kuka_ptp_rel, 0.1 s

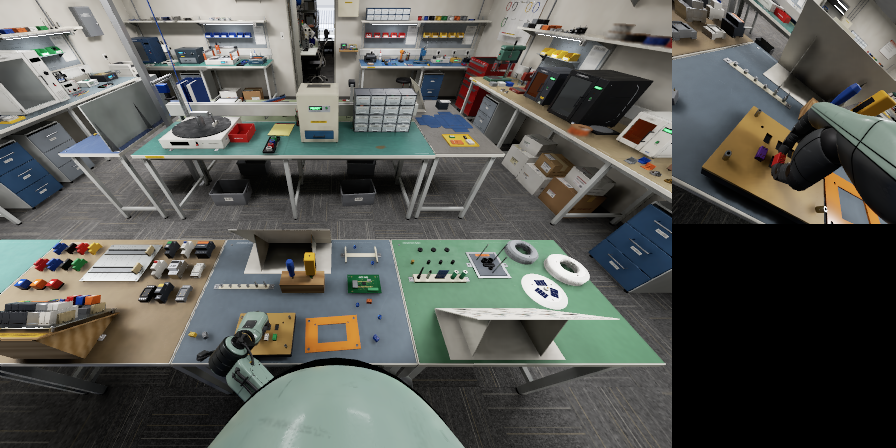R joints -54 -6 110 -31 -81 54, 401 288 71, 1 0 -100, 100 -2 1, 7, tips 19 37 148, 21 73 150, 8 54 76, -14 52 67. Torso joints 750. Base. Head 0 45. Camera 111 0 933, 71 0 -71, 0 -100 0

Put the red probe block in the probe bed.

PTP_REL {A1 0.01, A2 0.08, A3 -0.26, A4 -0.01, A5 0.16, A6 0.08}
GRIP(0.0)
